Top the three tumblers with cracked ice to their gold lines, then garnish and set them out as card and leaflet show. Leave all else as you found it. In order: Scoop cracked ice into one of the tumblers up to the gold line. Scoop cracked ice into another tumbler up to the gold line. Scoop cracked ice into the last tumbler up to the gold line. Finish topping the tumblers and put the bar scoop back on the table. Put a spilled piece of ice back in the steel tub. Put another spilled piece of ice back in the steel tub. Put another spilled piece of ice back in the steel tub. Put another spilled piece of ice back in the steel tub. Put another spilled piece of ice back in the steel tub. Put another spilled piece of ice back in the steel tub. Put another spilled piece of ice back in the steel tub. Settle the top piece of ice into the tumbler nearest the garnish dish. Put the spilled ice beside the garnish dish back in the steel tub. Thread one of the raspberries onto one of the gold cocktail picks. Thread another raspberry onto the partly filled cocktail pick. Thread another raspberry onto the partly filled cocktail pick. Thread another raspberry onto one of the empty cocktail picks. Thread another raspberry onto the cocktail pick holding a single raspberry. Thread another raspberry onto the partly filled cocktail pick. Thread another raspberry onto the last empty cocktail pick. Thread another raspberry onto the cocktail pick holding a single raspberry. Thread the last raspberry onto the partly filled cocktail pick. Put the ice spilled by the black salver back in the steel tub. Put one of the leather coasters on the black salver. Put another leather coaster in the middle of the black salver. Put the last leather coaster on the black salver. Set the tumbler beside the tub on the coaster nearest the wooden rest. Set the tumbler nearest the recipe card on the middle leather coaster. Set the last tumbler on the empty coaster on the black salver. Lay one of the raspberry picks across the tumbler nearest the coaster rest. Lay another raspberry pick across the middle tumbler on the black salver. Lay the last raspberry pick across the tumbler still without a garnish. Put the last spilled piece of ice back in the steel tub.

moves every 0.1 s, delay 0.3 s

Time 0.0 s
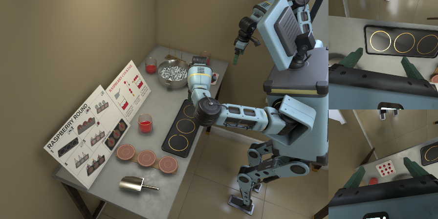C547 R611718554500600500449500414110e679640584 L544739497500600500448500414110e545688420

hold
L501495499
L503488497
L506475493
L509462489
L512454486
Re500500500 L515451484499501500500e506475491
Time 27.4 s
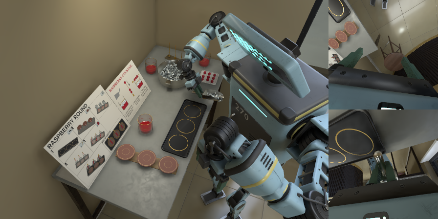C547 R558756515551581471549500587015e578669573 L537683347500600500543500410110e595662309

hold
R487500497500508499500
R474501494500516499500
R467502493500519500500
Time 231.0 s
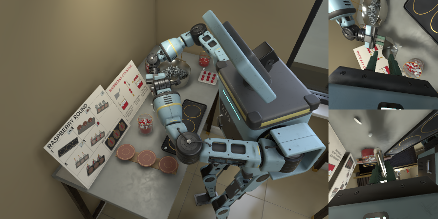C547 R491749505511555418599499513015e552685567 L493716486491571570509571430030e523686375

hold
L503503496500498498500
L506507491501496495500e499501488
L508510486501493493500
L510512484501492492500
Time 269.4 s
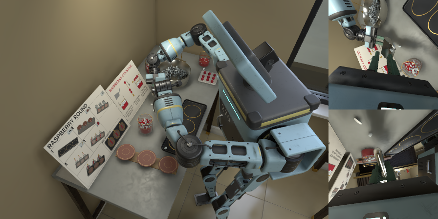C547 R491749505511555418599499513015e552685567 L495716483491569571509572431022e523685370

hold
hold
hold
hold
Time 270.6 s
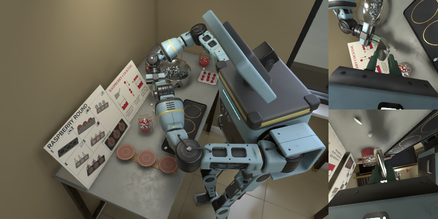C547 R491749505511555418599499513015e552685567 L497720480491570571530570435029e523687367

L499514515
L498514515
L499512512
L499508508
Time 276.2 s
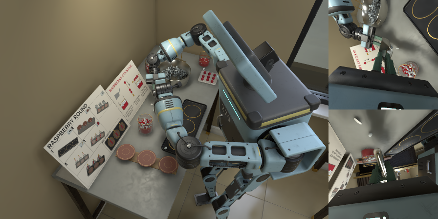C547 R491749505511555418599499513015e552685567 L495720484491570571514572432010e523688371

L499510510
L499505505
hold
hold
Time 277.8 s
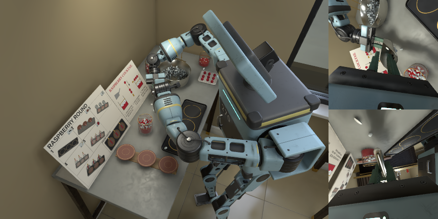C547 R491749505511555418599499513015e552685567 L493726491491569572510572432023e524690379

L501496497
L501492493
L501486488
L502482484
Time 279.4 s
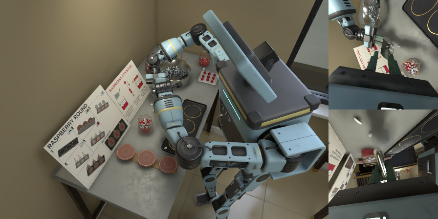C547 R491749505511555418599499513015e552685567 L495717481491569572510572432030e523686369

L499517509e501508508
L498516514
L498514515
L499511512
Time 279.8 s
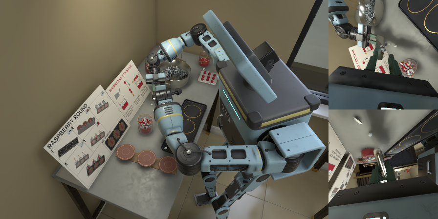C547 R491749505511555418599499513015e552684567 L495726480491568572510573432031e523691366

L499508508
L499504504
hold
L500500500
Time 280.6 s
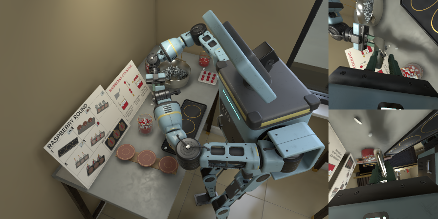C547 R491749505511555418599499513015e552685567 L494732486491569572510573432030e524695374

L500500500500500500496
hold
L500500500500500500496
hold
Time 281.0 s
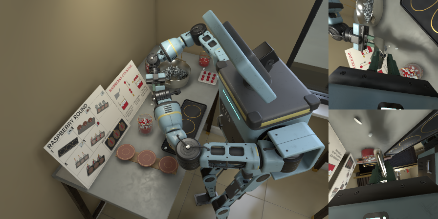C547 R491749505511555418599499513015e552685567 L494732486491569572510573432019e524695374

L500500500500500500496
hold
L500500500500500500497
hold
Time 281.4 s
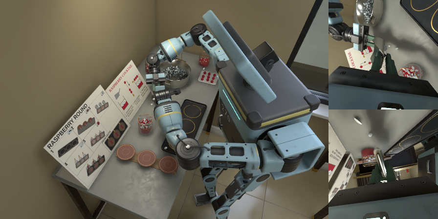C547 R491749505511555417599499513015e552685567 L494732487491569572510573432012e524695374

hold
hold
hold
hold
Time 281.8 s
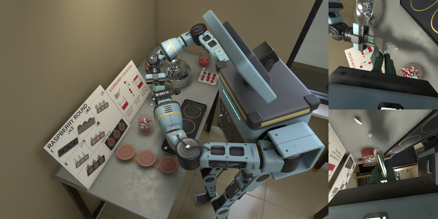C547 R491749505511555417599499513015e552685567 L494732486491569572510573432010e524695374

hold
hold
hold
hold
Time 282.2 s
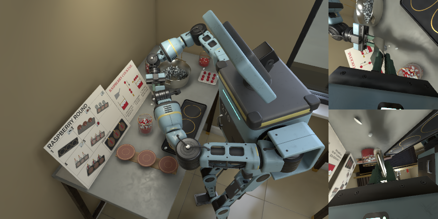C547 R491749505511555417599499513015e552685567 L494732486491569572510573432010e524695374

hold
hold
L500498498
L500496496
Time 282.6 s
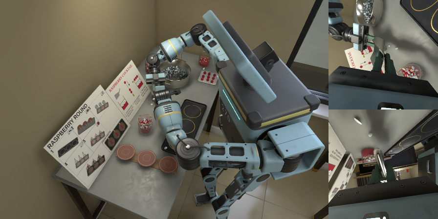C547 R491749505511555417599499513015e552685567 L494732486491569572510573432010e524695374

L501493493
L501492491
L501491491
L501491491
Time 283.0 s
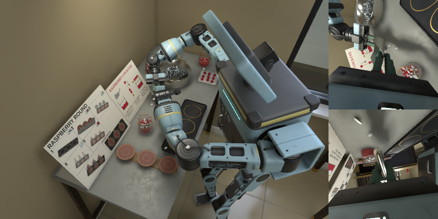C547 R491749505511555417599499513015e552685567 L494731486491569572510573432010e524694373

L501491491
L501491492
L501489498
L500487505
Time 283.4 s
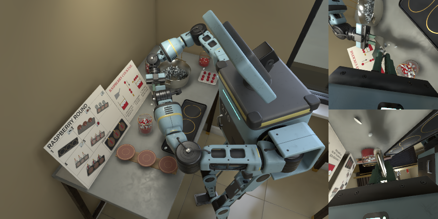C547 R491749505511555417599499513015e552685567 L495727481491569572510573432010e523693369

L499488512
L499493516e500493516
L498503518e501498518
L498512517e503505518
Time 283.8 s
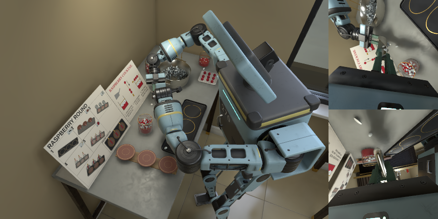C547 R491749505511555418599499513015e552685567 L495722481491569572510573432010e523690368

L498513514e503507515
L499509510e502505510
L499505505e501503505
Le501500501
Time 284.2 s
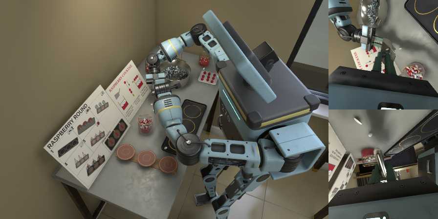C547 R491749505511555418599499513015e552685567 L494724489491569572510573432010e524690375

L500500500
hold
hold
hold
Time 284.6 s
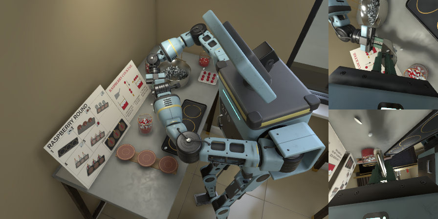C547 R491749505511555418599499513015e552685567 L494726491491569572510573432010e524691378

hold
hold
L500500500500500500512
hold
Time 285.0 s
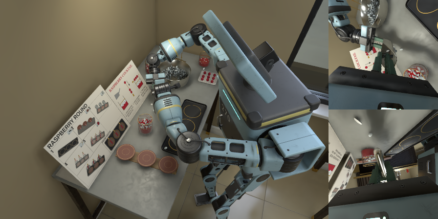C547 R491749505511555418599499513015e552685567 L494726491491569572510573432010e524691378

hold
hold
hold
hold
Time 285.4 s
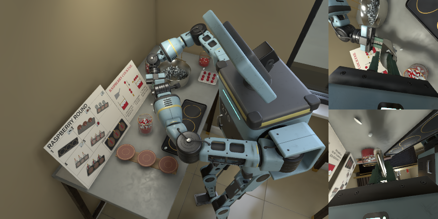C547 R491749505511555418599499513015e552685567 L494726491491569572510573432022e524691378

hold
L500500500500500500503
L500499498
L501496496
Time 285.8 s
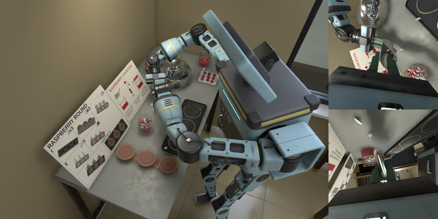C547 R491749505511555418599499513015e552685567 L494726491491569572510573432022e524691378

L501491492
L501485487
L502481483
L502482484
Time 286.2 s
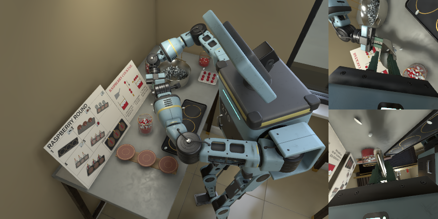C547 R491749505511555418599499513015e552685567 L494725490491569572510573432025e524691377

L502487488
L501493494
hold
hold
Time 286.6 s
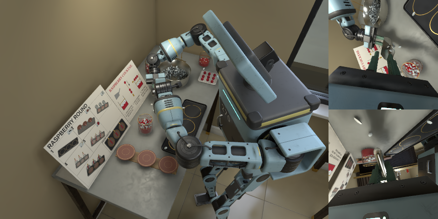C547 R491749505511555418599499513015e552685567 L495717483490569572510573432025e523687371

hold
hold
hold
hold
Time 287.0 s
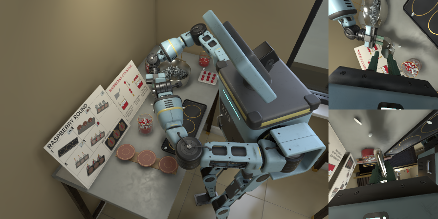C547 R491749505511555418599499513015e552685567 L495716482491569572510573432025e523687369

hold
hold
hold
hold
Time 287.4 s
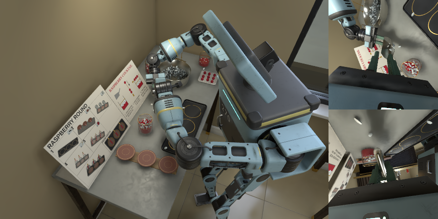C547 R491749505511555418599499513015e552685567 L495716482491569572510573432025e523687369

hold
hold
hold
hold
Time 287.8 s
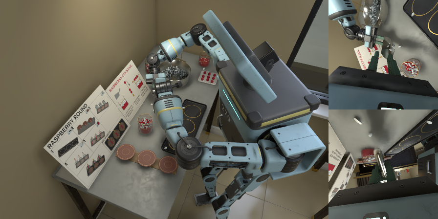C547 R491749505511555418599499513015e552685567 L495716482491569572510573432025e523687369

hold
hold
hold
hold
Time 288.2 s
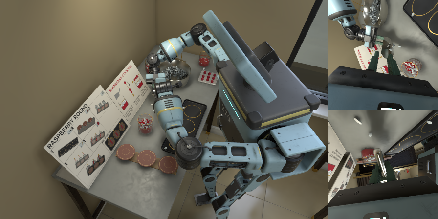C547 R491749505511555418599499513015e552685567 L495716482491569572510573432025e523687369

hold
hold
hold
hold
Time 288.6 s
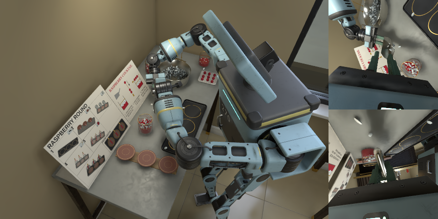C547 R491749505511555418599499513015e552685567 L495716482491569572510573432025e523687369

hold
hold
hold
hold
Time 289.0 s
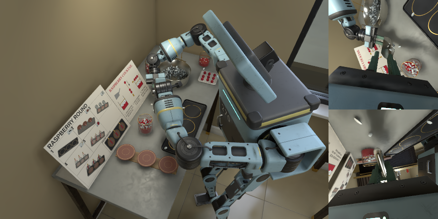C547 R491749505511555418599499513015e552685567 L495716482491569572510573432025e523687369

hold
hold
hold
hold
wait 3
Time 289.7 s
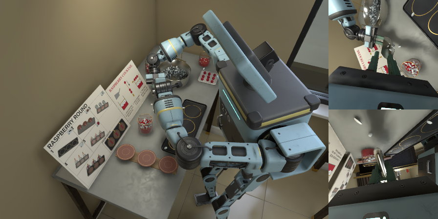C547 R491749505511555418599499513015e552685567 L495716482491569572510573432025e523687369

hold
hold
hold
hold
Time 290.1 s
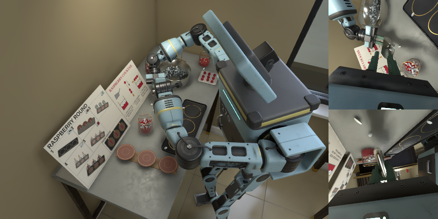C547 R491749505511555418599499513015e552685567 L495716482491569572510573432025e523687369

L501505497500500500504
L501511493500500500505
L501517491e500507490
L501519493e500507491
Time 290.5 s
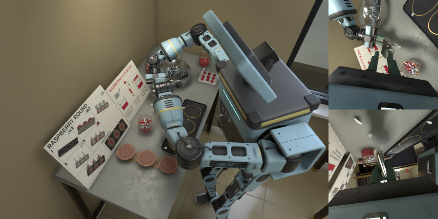C547 R491749505511555418599499513015e552685567 L495716482491569572510573432025e523687369

L500518501
L499516509
L499514513
L499514514
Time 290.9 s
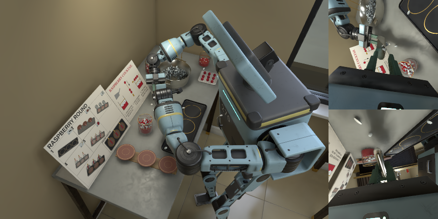C547 R491749505511555418599499513015e552685567 L495724479491568572510573432030e523690366

L498515514
L498514514
L498511512
L499507508
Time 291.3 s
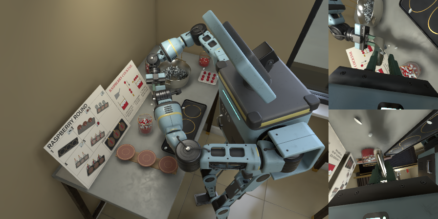C547 R491749505511555418599499513015e552685567 L495729484491569572510573432030e524693371

L500503504
hold
hold
L500500500500500500496
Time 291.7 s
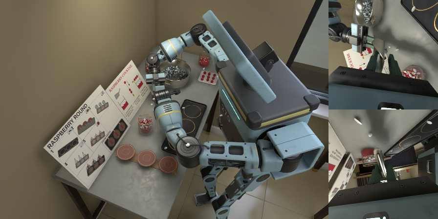C547 R491749505511555418599499513015e552685567 L494734489491569572510573432030e525696377

hold
L500500500500500500496
hold
L500500500500500500496
hold
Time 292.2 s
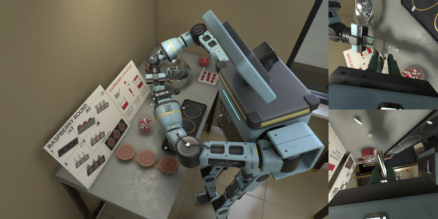C547 R491749505511555418599499513015e552685567 L494735490491569572510573432026e525696377

L500500500500500500496
hold
L500500500500500500496
hold
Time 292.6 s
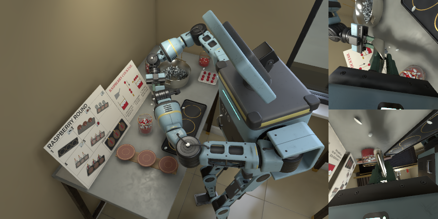C547 R491749505511555418599499513015e552685567 L494735489491569572510573432018e525696377

L500500500500500500497
hold
hold
hold
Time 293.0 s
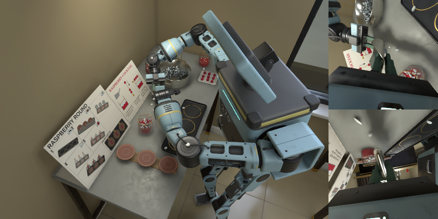C547 R491749505511555417599499513015e552685567 L494735489491569572510573432012e525696377

hold
hold
hold
hold
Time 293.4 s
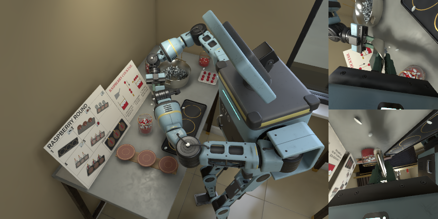C547 R491749505511555417599499513015e552685567 L494735489491569572510573432010e525696377

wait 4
L500498498
L501496495
L501493493
L501491491
L501491490
L501491490
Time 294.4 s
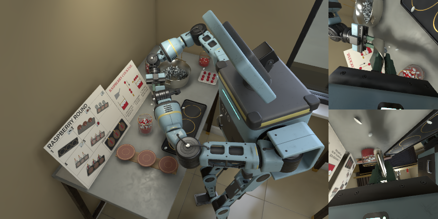C547 R491749505511555418599499513015e552685567 L494734488491569572510573432010e524696376

L501491490
L502491491e499492490
L501491491
L501490491
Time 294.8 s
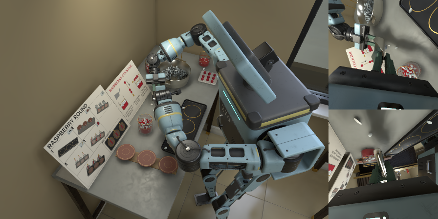C547 R491749505511556418599499513015e552685567 L495729484491569572510573432010e524694371

L500489495
L500487502
L499488510
L498491516
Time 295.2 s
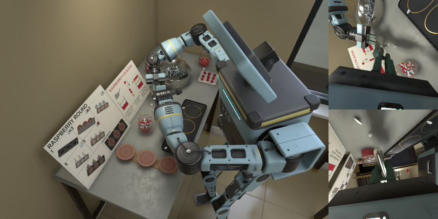C547 R491749505511555417599499513015e552684567 L495725480491569572510573432010e523691367

L498501519
L498511518
L498513515
L498510510
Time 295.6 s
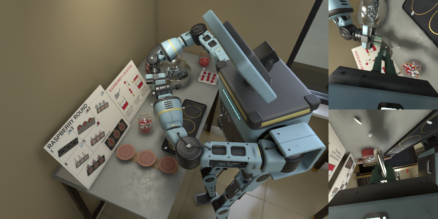C547 R491749505511555418599499513015e552685567 L494721485491569572510573432010e523689371

L499505505
hold
L500500500
hold
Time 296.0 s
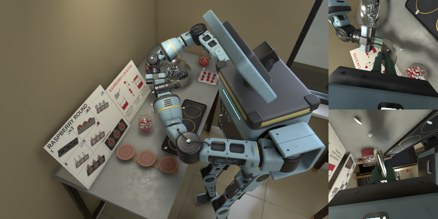C547 R491749505511555418599499513015e552685567 L494725490491569572510573432010e524691378

hold
hold
L501500500500500500512
hold
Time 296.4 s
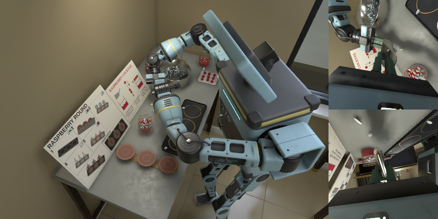C547 R491749505511555418599499513015e552684567 L494726491491569572510573432010e524692379

L500500500
hold
hold
hold
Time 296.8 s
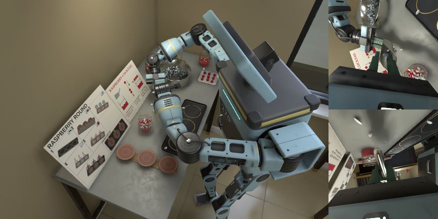C547 R491749505511555418599499513015e552685567 L494726491491569572510573432022e524692378

hold
L500500500500500500503
hold
L500497497
